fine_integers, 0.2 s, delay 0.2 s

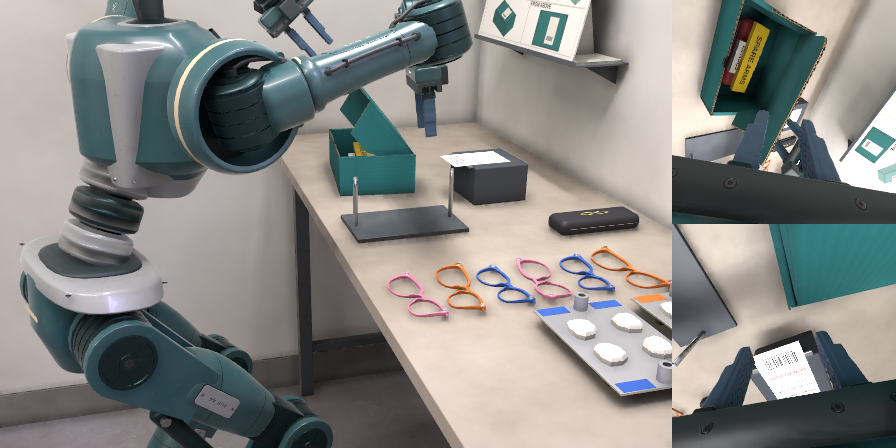R 539 -64 141, 8 -6 -99, 52 86 -1, 64. L 443 154 278, 57 -35 -75, 73 -20 65, 32. Base. Camera -430 -1098 484, 55 75 -36, 81 -59 -1
53935,-6368,14090,8145,29322,-560,6432,44301,15397,27808,19992,14135,3671,3201,0,0,0

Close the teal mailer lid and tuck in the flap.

57438,-633,7252,8083,29248,-520,6432,46103,9354,23051,21522,12293,4479,0,-8,21,5
